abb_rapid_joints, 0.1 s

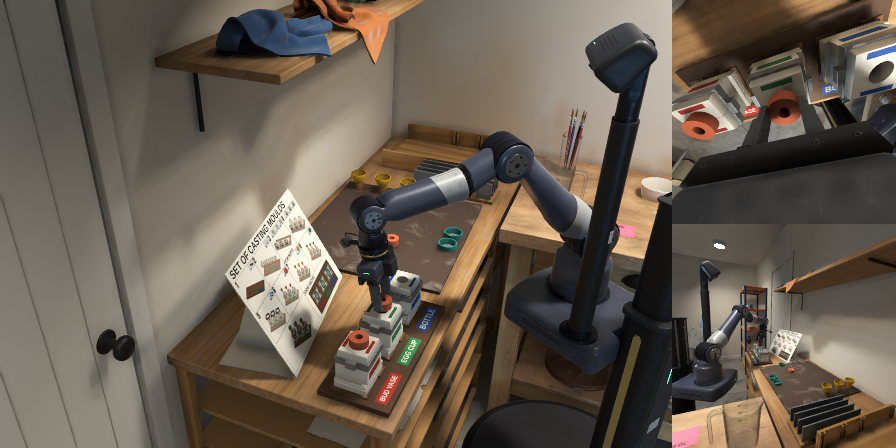R joints -73 52 48 7 87 42, 203 551 143, -15 -9 -98, 50 -87 1, 41. Torso joints 511. Base. Camera -743 1324 1050, 72 -49 -50, -57 -82 -1
MoveAbsJ [-72.8,52.4,47.7,6.6,87.4,42.1], vmax, fine, tool0;
g_MoveTo 41.1;
Set_torso [511.0];
Set_base [0.0,0.0,0.0];

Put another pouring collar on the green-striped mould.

MoveAbsJ [-72.8,52.8,48.6,6.6,86.1,41.9], vmax, fine, tool0;
g_MoveTo 31.4;
